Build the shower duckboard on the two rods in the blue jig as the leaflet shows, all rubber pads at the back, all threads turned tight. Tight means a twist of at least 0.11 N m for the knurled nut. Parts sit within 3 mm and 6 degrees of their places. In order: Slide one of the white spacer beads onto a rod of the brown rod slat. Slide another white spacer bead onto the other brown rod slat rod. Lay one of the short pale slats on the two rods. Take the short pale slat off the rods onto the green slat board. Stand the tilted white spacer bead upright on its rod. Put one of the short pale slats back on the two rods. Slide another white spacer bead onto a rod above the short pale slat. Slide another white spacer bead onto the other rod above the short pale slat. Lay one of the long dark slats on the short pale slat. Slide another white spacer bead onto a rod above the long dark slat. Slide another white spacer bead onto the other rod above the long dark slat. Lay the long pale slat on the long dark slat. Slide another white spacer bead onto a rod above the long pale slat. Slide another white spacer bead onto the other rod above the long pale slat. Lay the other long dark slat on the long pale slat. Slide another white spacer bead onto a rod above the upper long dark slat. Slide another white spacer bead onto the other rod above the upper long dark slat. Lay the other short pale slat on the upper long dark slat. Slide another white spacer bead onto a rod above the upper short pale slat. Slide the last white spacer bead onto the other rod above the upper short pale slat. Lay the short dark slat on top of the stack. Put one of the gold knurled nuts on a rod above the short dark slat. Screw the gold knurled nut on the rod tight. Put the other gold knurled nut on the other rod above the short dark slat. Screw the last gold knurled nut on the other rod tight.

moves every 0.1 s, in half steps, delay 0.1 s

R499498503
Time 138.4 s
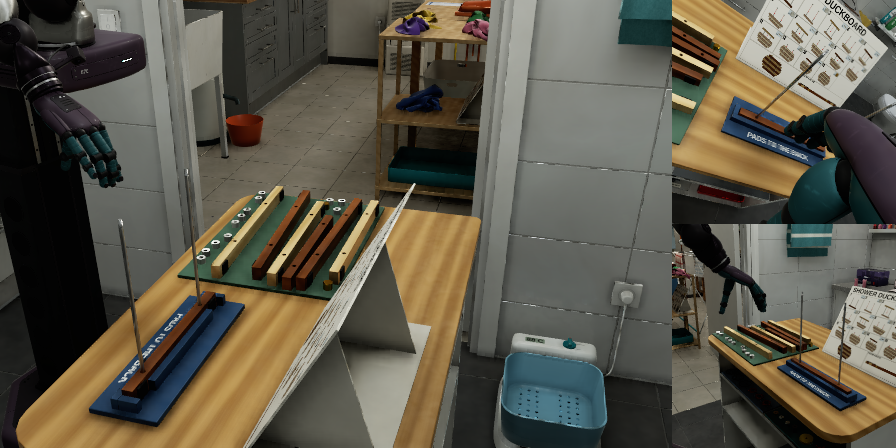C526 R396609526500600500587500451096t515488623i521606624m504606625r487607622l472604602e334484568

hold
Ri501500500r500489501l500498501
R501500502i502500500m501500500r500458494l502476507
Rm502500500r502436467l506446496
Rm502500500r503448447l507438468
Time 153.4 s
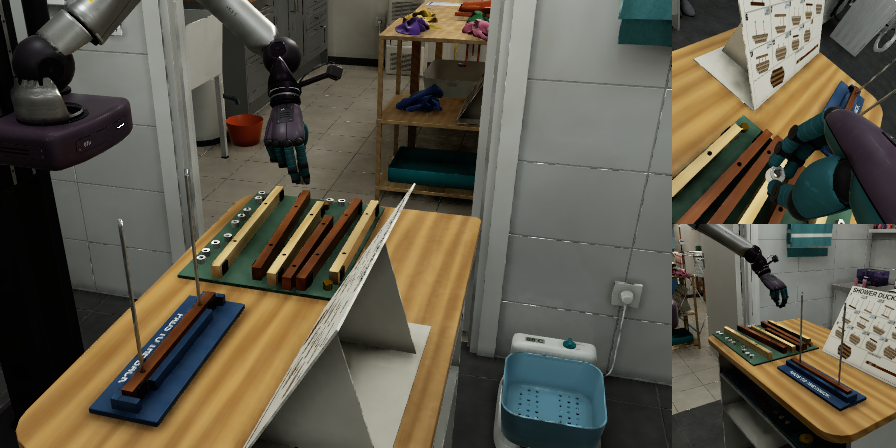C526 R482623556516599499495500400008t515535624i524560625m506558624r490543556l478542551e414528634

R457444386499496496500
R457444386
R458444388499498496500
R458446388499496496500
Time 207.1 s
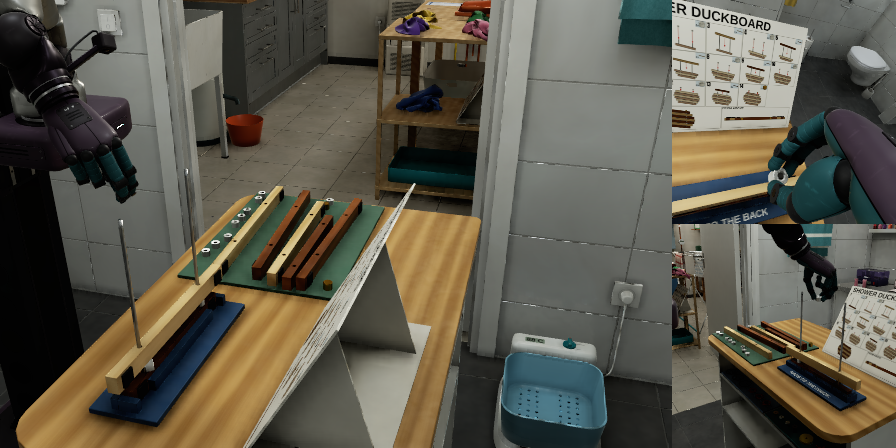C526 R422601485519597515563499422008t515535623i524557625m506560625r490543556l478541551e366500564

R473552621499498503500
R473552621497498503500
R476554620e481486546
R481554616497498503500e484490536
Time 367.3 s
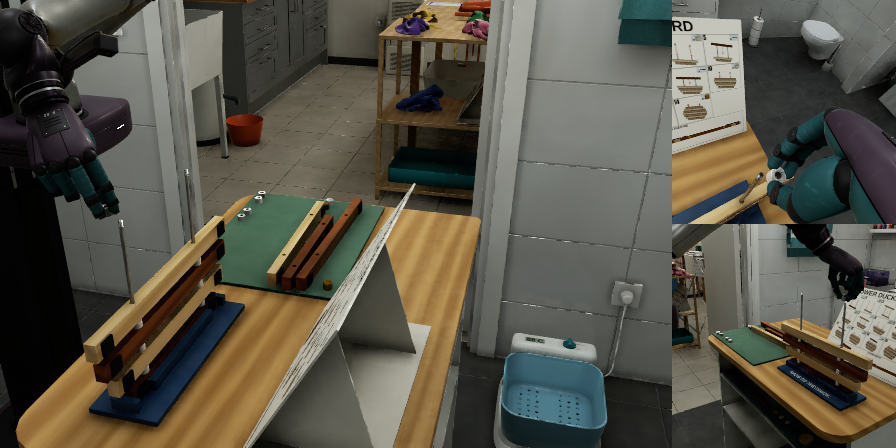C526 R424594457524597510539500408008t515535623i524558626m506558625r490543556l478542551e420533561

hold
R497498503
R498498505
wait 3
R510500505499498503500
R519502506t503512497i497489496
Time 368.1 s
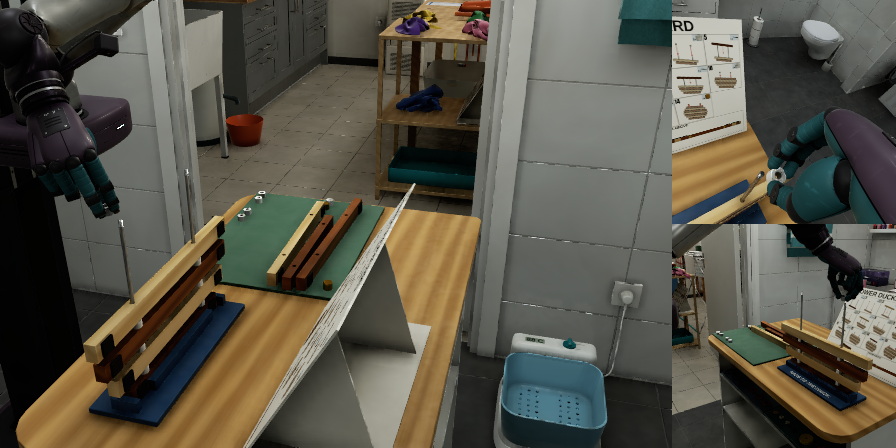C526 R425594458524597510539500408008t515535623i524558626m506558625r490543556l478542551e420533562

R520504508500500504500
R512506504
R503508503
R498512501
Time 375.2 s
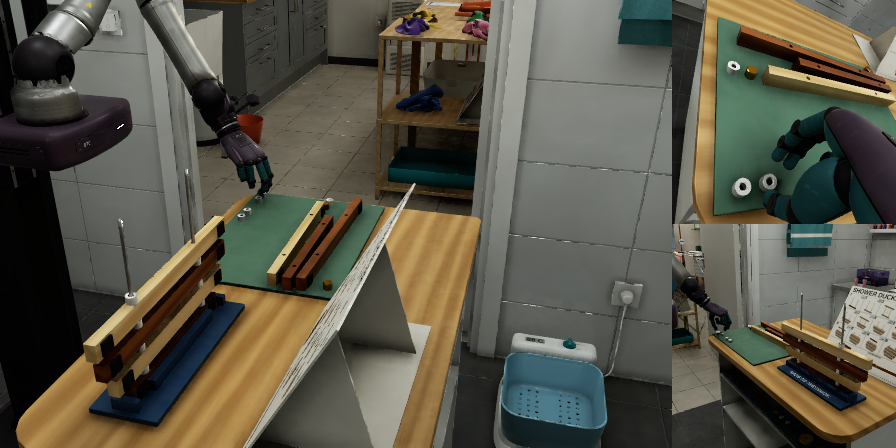C526 R455660629509599507569499427027t514526624i524568625m507568625r490540566l478539560e384537666

R499498496
R498498494
hold
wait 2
R499506498
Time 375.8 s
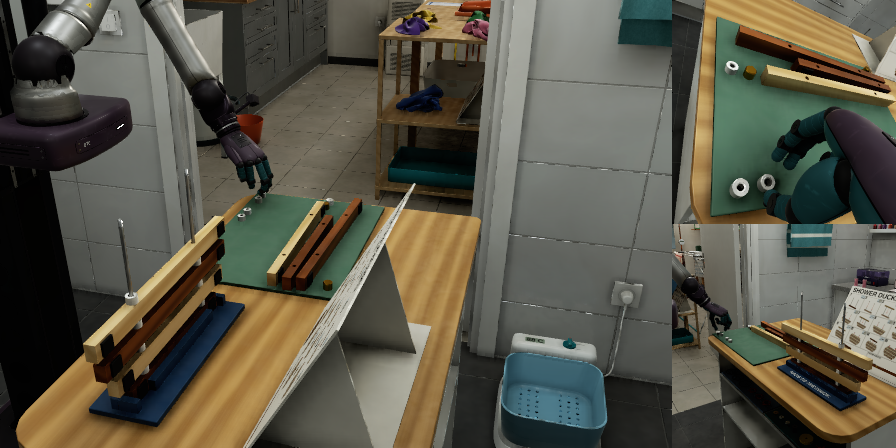C526 R455660628509599507569499427027t514526624i524568625m507568625r490540566l478539560e384537666

R499514498
R499522498
R499528498
R499526498
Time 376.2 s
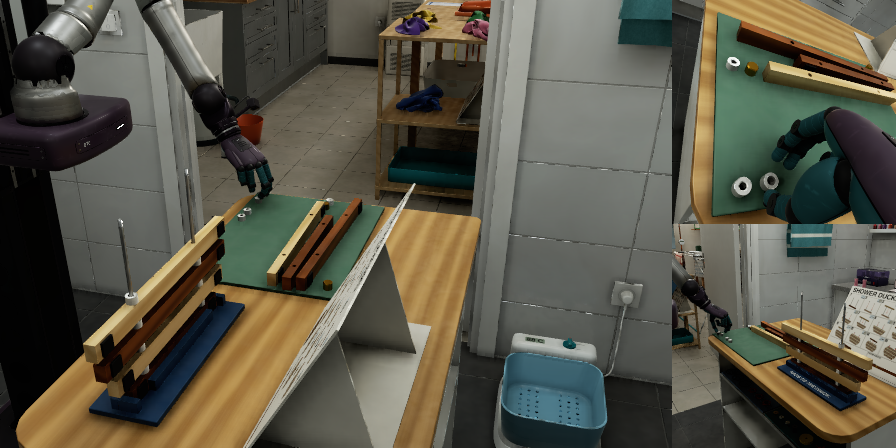C526 R455665628508599507569499427027t514526624i524568625m507568625r490540566l478539560e385541668

R499522498501498502500
R499512498
hold
hold
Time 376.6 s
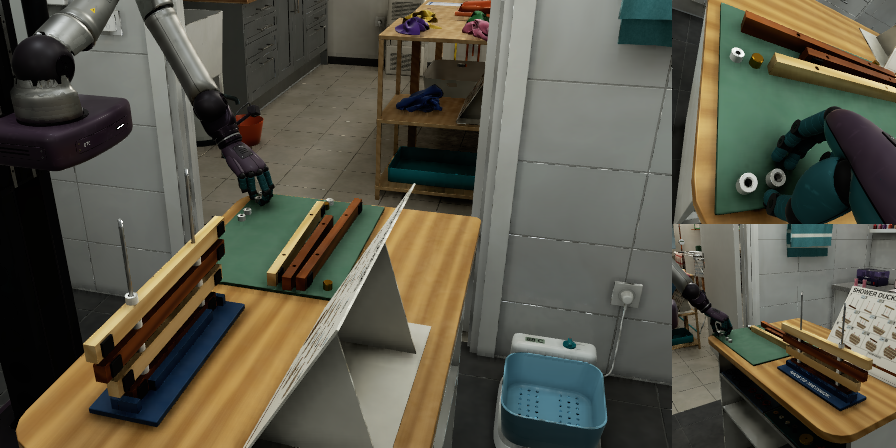C526 R455667628508599507569500428027t514526624i524568625m507568625r490540566l478539560e386544669

Rt501505500i500496500m500495500
hold
Ri500496500
Rt500504500i500496500m499495500
Ri500496500m500495500
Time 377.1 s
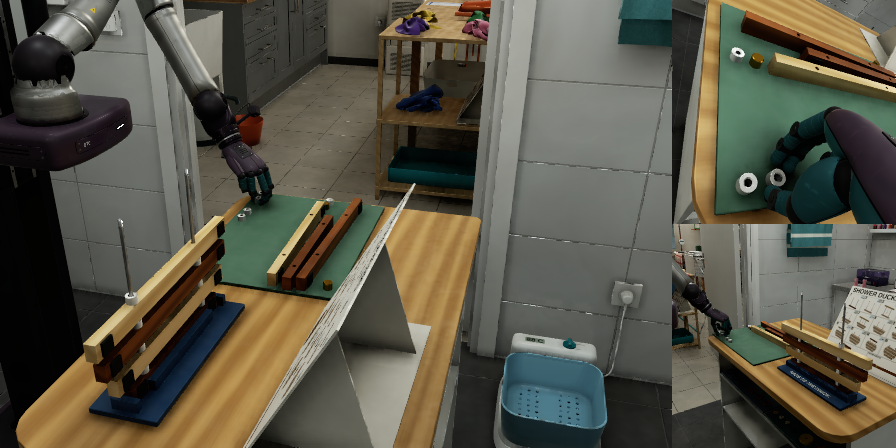C526 R455667628508599507569500428017t515531624i524563625m507564625r490540566l478539560e386544669

Rt500504500i500496500m500495500
Rt500504500i500496500m500494500
Rt500502500i499500500
Rt500504498i499498499m499497498
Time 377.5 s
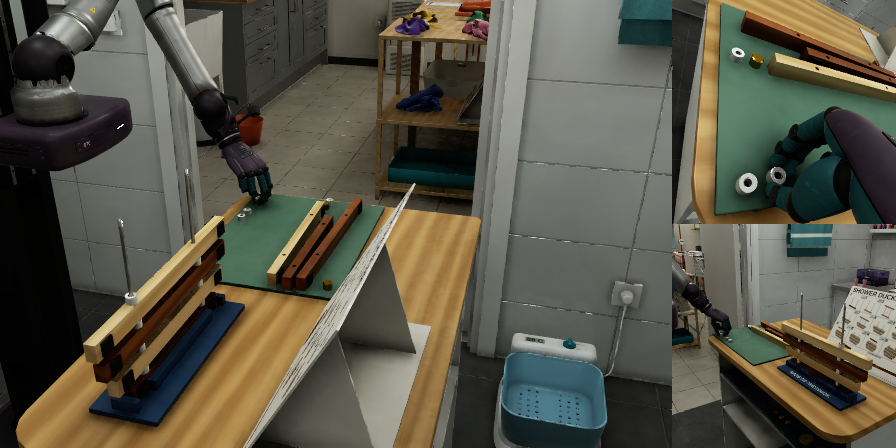C526 R455667628508599507569500428012t515533625i524560626m507560626r490540566l478539560e386544669

Rt501510496i499496498m499495497r500500497l501500498
Rt501514495i499493498m499494496
R497500499t500508498i499496499m500497499r500500497l501501497
Rr500500497l501500497
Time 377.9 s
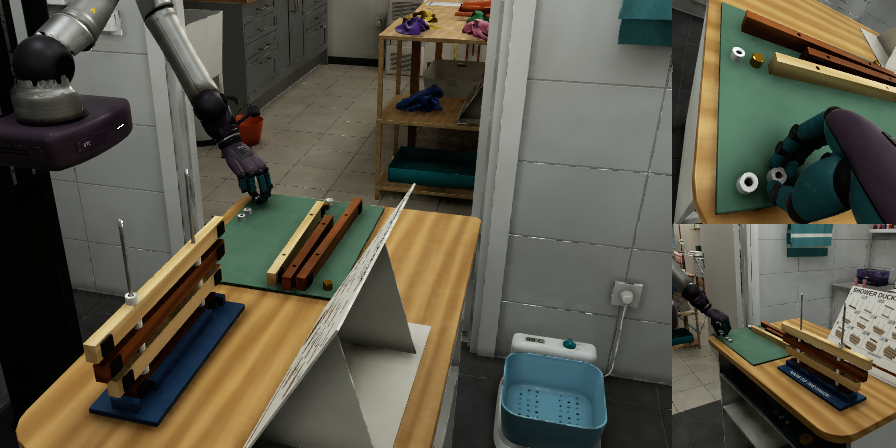C526 R455667628508599507569500428009t515535623i524560625m506558625r490540563l479539558e386544669

hold
Rr500500497l500500498
Rr500500497l500500498
R499498498
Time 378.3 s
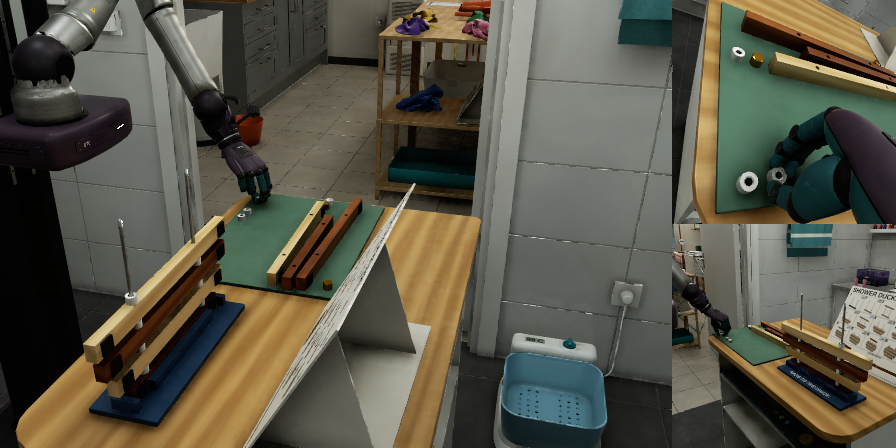C526 R455667628508599507569500428009t515535624i523560625m506559625r490540560l479539554e386544669

R499486498r500501497l500501498
R499470498
R499442496
R497422491r499501499l500501499
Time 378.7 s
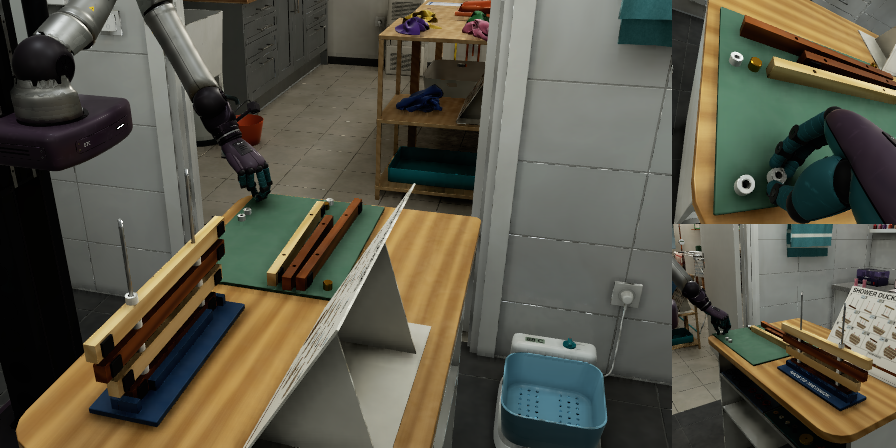C526 R455662628508599508569500428009t515535624i523560625m506559625r490541557l479540552e386538666

R494410468501502497500
R490414440
R486424411501502497500r500502499l500501499
R484434393503502497500
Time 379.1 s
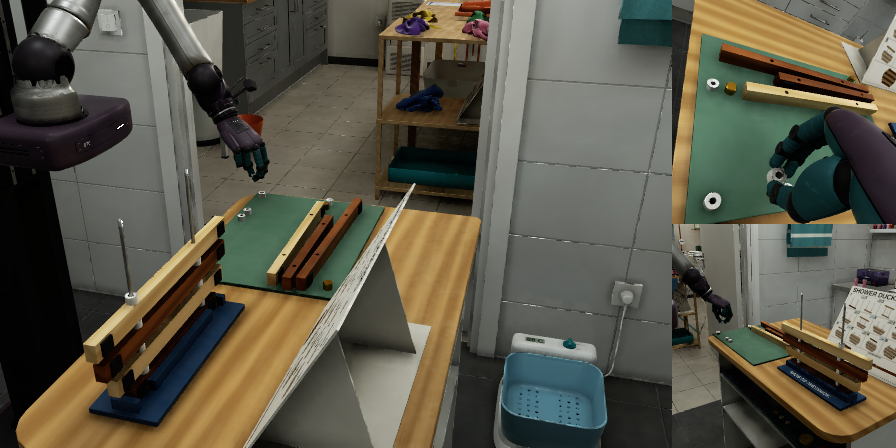C526 R454647619509599508569500427009t515535624i523560625m506559625r490542556l478541552e383524656

R482440383
R481442379503502497500e503472469
R481440379t500509497i500495498m500496498e511468460
R480440377503504497500t499508497e515464449
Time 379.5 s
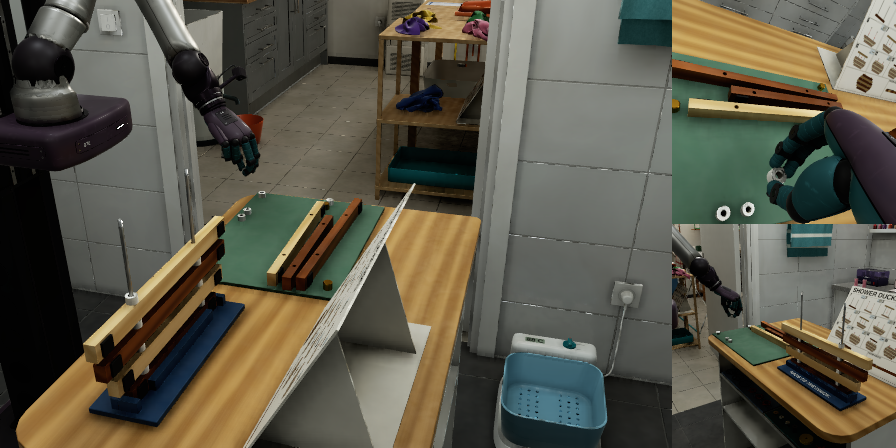C526 R451634595511599510568500427009t515535624i524560625m506559625r490543556l478542551e383518650

R481442379t500509497e517460438
R481442379503504497500t500511497i499495499m500495498e517456425
R481442379e510450411
R481440379502502495500t501512496i498494498m500494497e501446399
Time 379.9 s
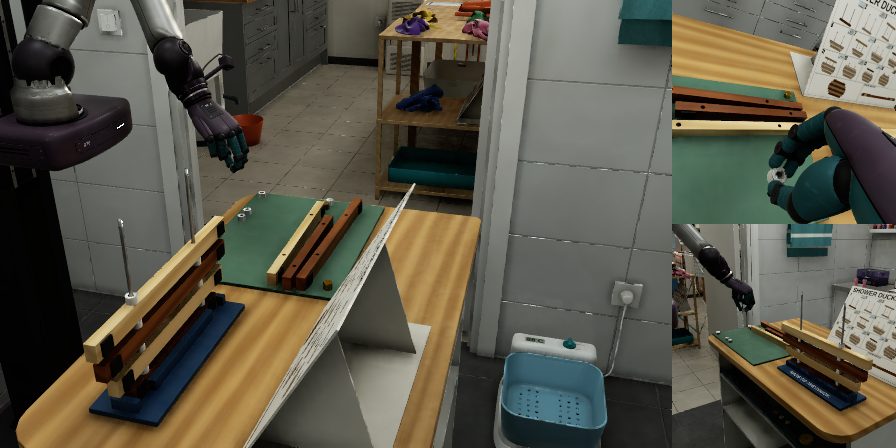C526 R448625576512599512567501425009t514536624i524560625m506559625r490543556l478542551e386510636

R481440379500502496500m500493497e489446391
R483440378500504496500e482452394
R483440378501504497500e484466412
R481442379503504497500t501510497i499495499m499495498e497484435
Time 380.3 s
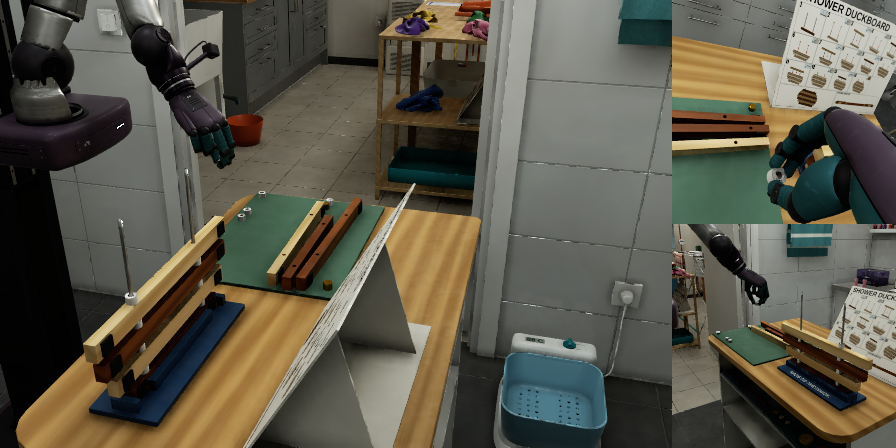C526 R445614554515598513565500424008t514535624i523559625m507559625r490543556l478542551e384501617

R481442379t501508498i500496499e515496454
R479442380501502497500e530504461
R481440379501502497500e541508461
R481440379503502497500m500496499e545512455
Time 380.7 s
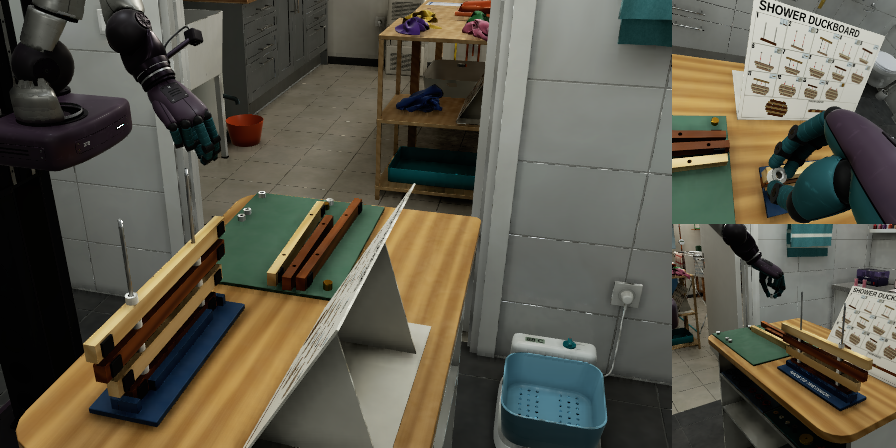C526 R442604532517598514564500423009t515535624i524559625m506558625r490543556l478542551e388501609

R481440379503502497500e547516448
R479444382503504497500e547518442
R481454392e545520438
R485468407501502497500e540520440
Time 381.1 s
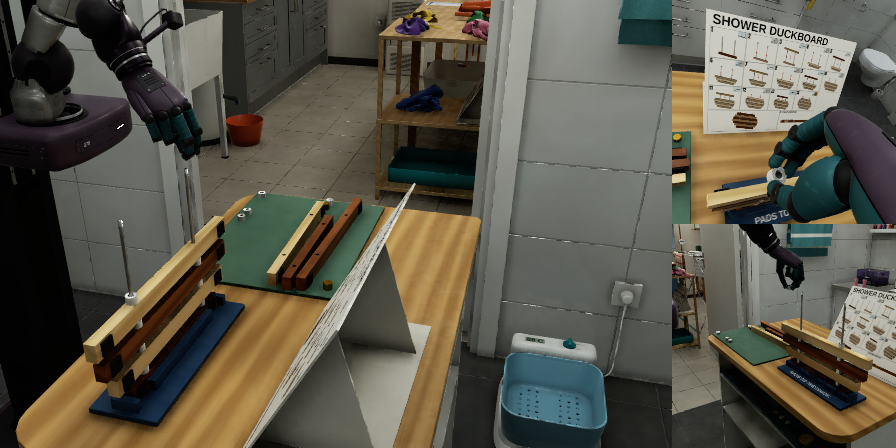C526 R439594511518597515563500422009t515535624i524559625m506559626r490543556l478542551e397504599

R489490436
R493508464
R495512487
R496508495499502498500
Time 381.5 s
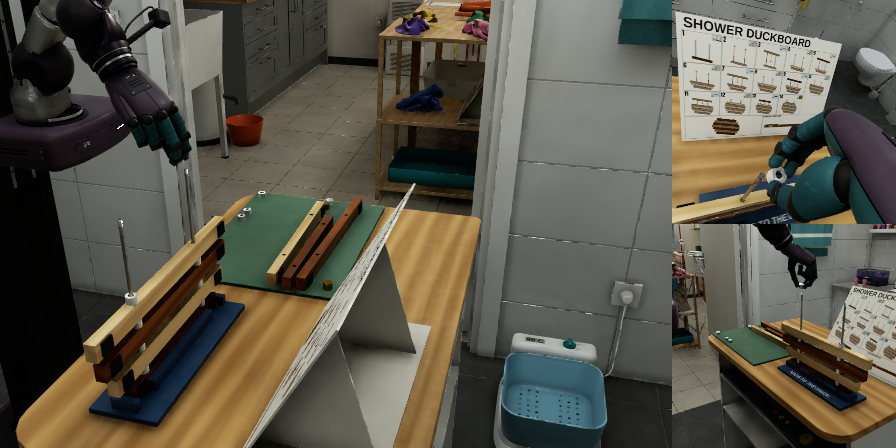C526 R438594502519597516563500422009t515535624i524559625m506559626r490543556l478542551e401507592

R497502499
hold
hold
hold
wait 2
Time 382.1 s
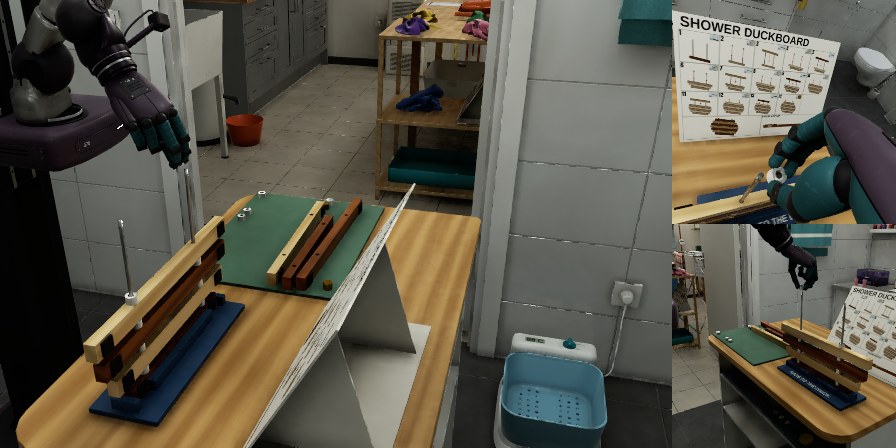C526 R438594502520597515562500422009t515535624i524559625m506559626r490543556l478542551e401507592

R497498503
hold
hold
R498500501
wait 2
R508502505
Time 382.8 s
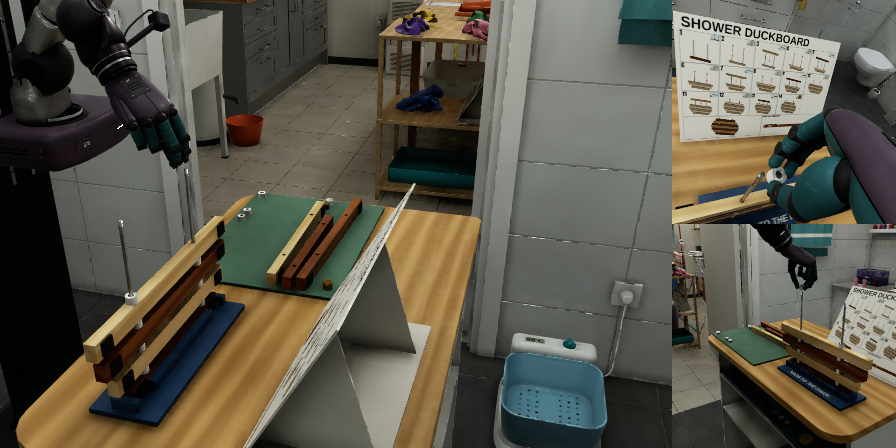C526 R438594502520597515562500422009t515535624i524559625m506559626r490543556l478542551e401506593

R516504509499498503500
R518506508
R510506505i498495499m500495498
R503508503
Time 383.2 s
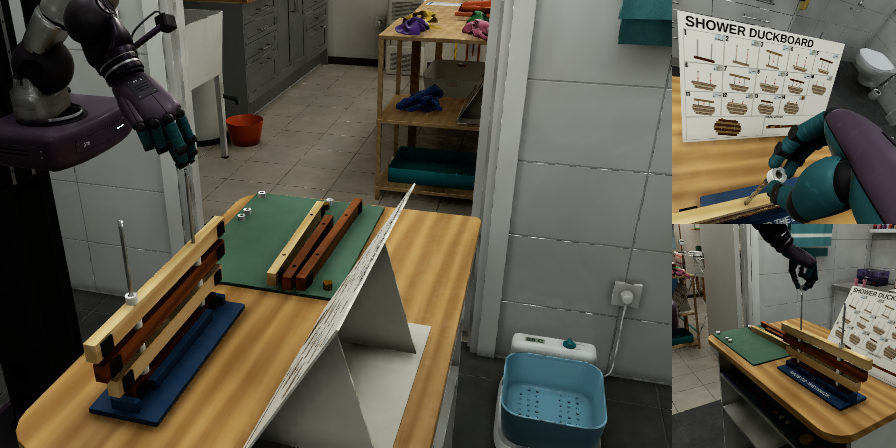C526 R441595503518597515563500422009t515535624i524559625m506559625r490543556l478542551e403507593

R499514503
R498522501
R497530499
R496550500e523516483
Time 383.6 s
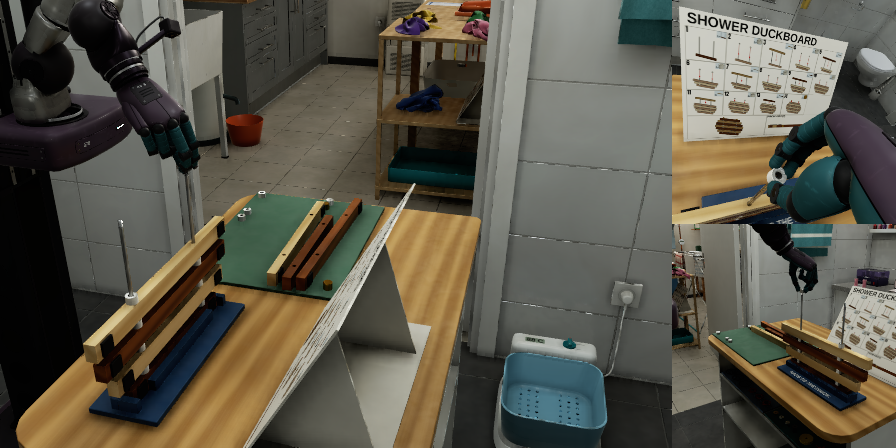C526 R441598503518597515563500422009t515535624i523559626m506558625r490543556l478542551e404508592

R496570501e533524475
R498590501e541532468
R498598501e543540461
R496600501e545544460
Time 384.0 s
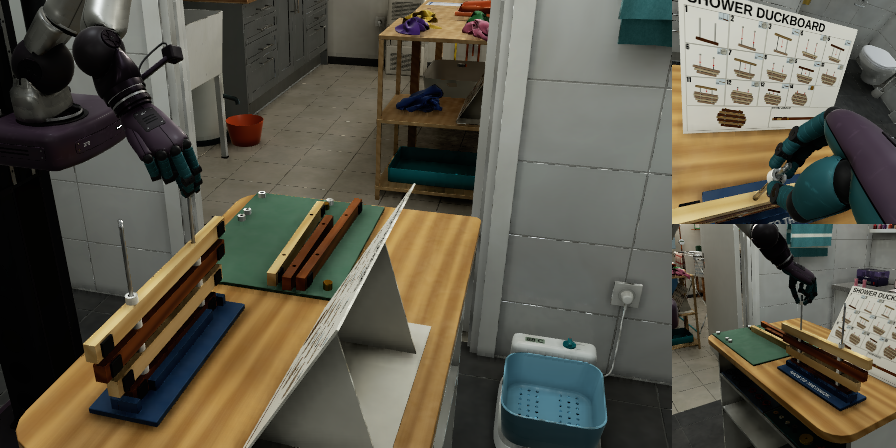C526 R441611503518597515563500422009t515535624i523559626m506558625r490543556l478542551e411513587

R496590500e544546462
R496570500
R498546501
R498522501
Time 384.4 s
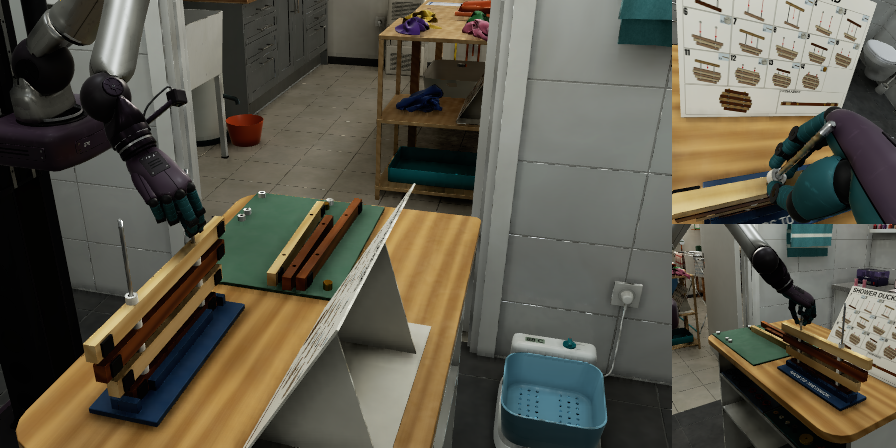C526 R441627503518597515563500422009t515535624i523559626m506558625r490543556l478542551e417520581

R498508501
hold
Rt500510497i499494497
Rt500511496m500496498
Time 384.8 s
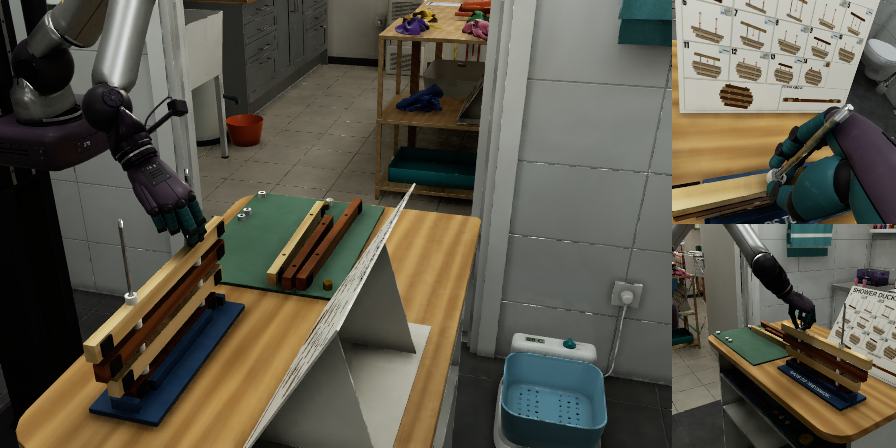C526 R441628503519597515563500422009t515535624i523559625m506558625r490543556l478542551e418521581

R498500501t500513496i499493497m500495498
hold
hold
hold
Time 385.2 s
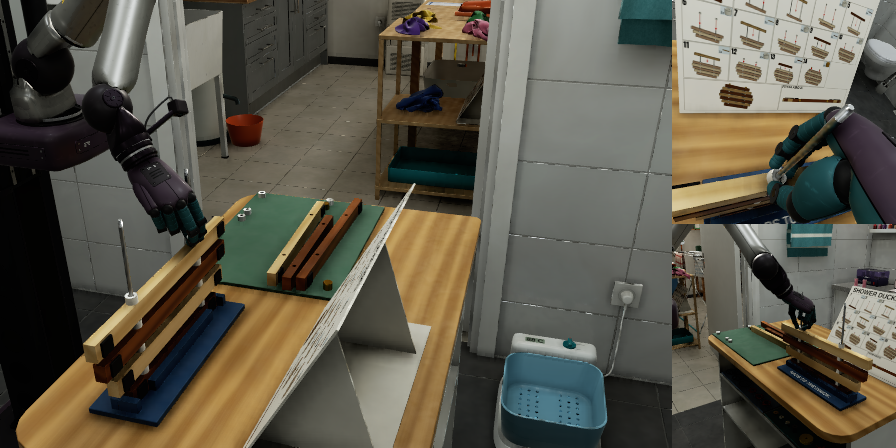C526 R441629503519597515563500422008t515535624i523559625m506558625r490543556l478542551e418521581

Rt500511496i499495498m500496498
Rt500504498i500498499m500498499
Rt500499500i500501500m500501500
Rt500497500i500503500m500503500
Rt500496500i500505500m500505500
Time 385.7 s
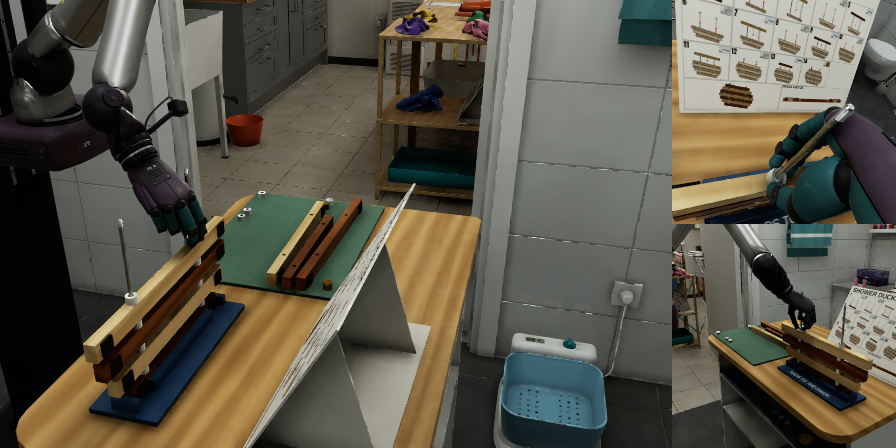C526 R441629503518597515563500422012t515533624i524560625m506559624r490543556l478542551e418521581

Rt500492500i500509500m500510500r500498503l501498502
Ri500506501m500511501r500497504l500499503
Rt500496500m500510501r500498507l501498506
R497498499r500500504l500500504
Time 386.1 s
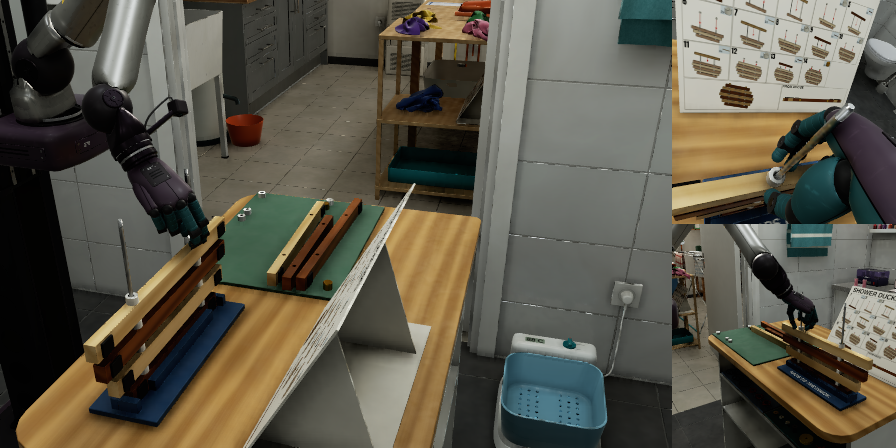C526 R441629503518597515563500422028t515526624i524568626m506570625r490540561l478540555e418521581

R492494495m501504501r500500503l500500502
R483486489r500500502l500500502
R465472485m500499501r500500502
R447458483m500496500r500500502
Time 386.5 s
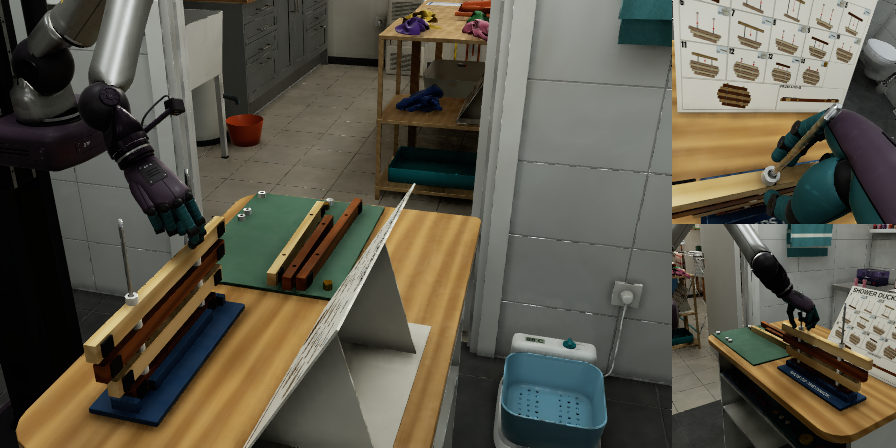C526 R439626502518597515563500422029t515526624i524568626m507572626r490541564l478540558e416520580

R434454507499498503500r500500502l500500501
R432456542498494505500
R449468581498492507500e448448562
R473482606496492508500l501499501e446450580
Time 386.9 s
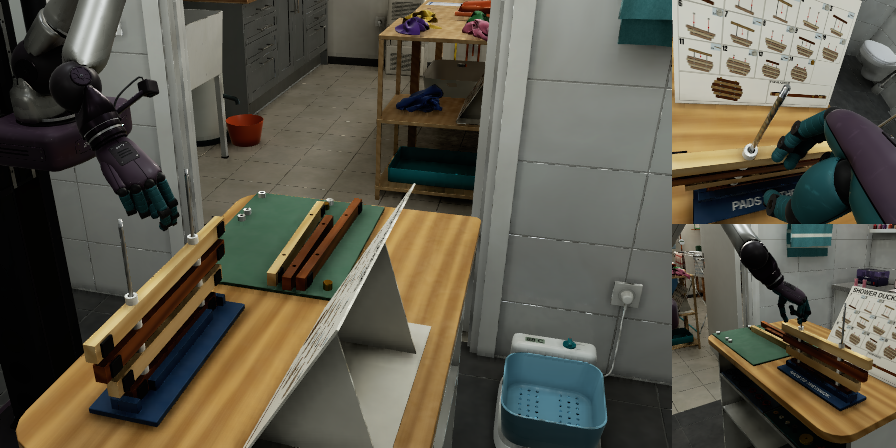C526 R427618510515598514565501424027t515526624i524568626m507568625r490541566l478540559e407511585

R507502617496490508500e455462585
R534516615496490508500e465474579
R554528610499492509500e482490571
R566532603498492507500e495500568
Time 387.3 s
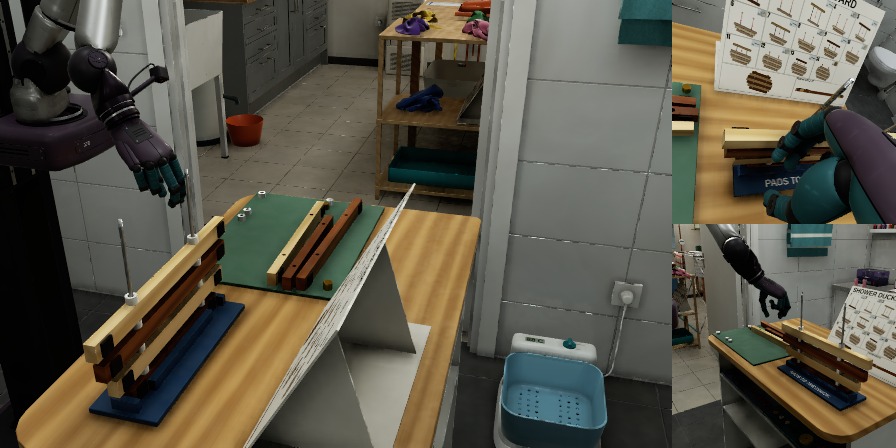C526 R432621528510599513569502427027t515526624i524568626m507568625r490541566l479539559e401506599

R572536601498492507500
R572536601498492507500
R571536599498494505500
R571536599498494505500
